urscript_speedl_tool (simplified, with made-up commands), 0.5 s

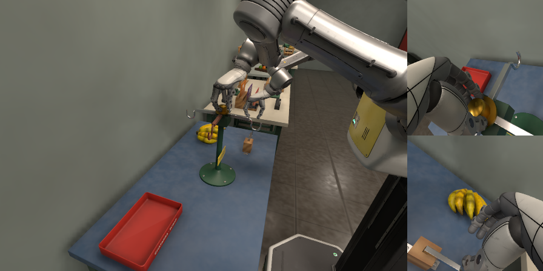R 281 426 1016, 0 100 0, -93 0 37, 36, tips 14 25 134, 26 77 135, 7 77 135, -10 43 71. L 82 280 750, 0 100 0, 84 0 54, 24, tips 15 -30 134, 26 -70 135, 5 -69 135, -11 -47 60. Base. Camera 616, 1 48 88, 100 -3 0

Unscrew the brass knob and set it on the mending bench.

right: speedl(in_tool([0.001, 0.000, 0.000, 0.00, 0.00, 0.00]), a=5)
right: rq_move(167)
right: set_thumb([0.000, 0.000, 0.000])
right: set_index([0.000, 0.000, 0.000])
right: set_middle([0.000, 0.000, 0.000])
right: set_ring([0.000, 0.000, 0.000])
left: speedl(in_tool([-0.001, -0.001, 0.000, -0.01, 0.01, -0.04]), a=5)
left: rq_move(233)
left: set_thumb([-0.002, 0.000, 0.000])
left: set_index([0.000, 0.000, 0.000])
left: set_middle([0.000, 0.000, 0.000])
left: set_ring([0.000, 0.000, 0.000])
set_base([0.000, 0.000, 0.000])
